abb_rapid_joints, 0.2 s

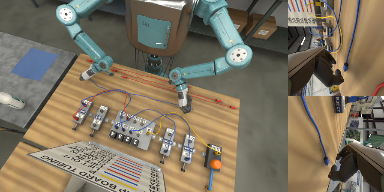R joints 87 36 -122 102 42 -105 87, 432 -358 36, -32 -67 -67, 90 -44 0, 12, tips 17 28 106, 17 66 108, 7 43 75. L joints 86 43 -125 115 22 -99 77, 434 346 34, -3 74 -67, -100 -4 0, 12, tips 17 -28 106, 17 -66 108, 6 -43 74. Torso joints 371. Base. Camera 788 177 806, -39 -14 -91, -33 94 0
T_ROB_R: MoveAbsJ [86.7,36.2,-121.9,101.8,42.0,-105.2,87.3], vmax, fine, tool0;
T_ROB_R: g_MoveTo 11.6;
T_ROB_R: Set_thumb [17.1,28.2,106.4];
T_ROB_R: Set_index [17.3,66.2,107.9];
T_ROB_R: Set_middle [6.5,43.4,74.5];
T_ROB_L: MoveAbsJ [85.7,42.9,-124.9,115.3,21.6,-99.3,76.9], vmax, fine, tool0;
T_ROB_L: g_MoveTo 12.2;
T_ROB_L: Set_thumb [17.0,-27.6,106.2];
T_ROB_L: Set_index [17.3,-66.0,108.1];
T_ROB_L: Set_middle [6.3,-43.5,74.2];
Set_torso [370.9];
Set_base [0.0,0.0,0.0];

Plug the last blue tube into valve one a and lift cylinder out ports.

T_ROB_R: MoveAbsJ [84.8,35.3,-122.1,99.6,41.0,-103.9,87.7], vmax, fine, tool0;
T_ROB_R: g_MoveTo 11.9;
T_ROB_R: Set_index [17.3,65.9,107.8];
T_ROB_L: MoveAbsJ [83.9,42.6,-125.3,114.4,20.4,-99.0,78.0], vmax, fine, tool0;
T_ROB_L: g_MoveTo 12.6;
T_ROB_L: Set_thumb [16.9,-28.2,106.2];
T_ROB_L: Set_index [16.7,-65.8,108.1];
T_ROB_L: Set_middle [6.3,-44.0,74.6];
Set_base [0.0,0.1,0.0];
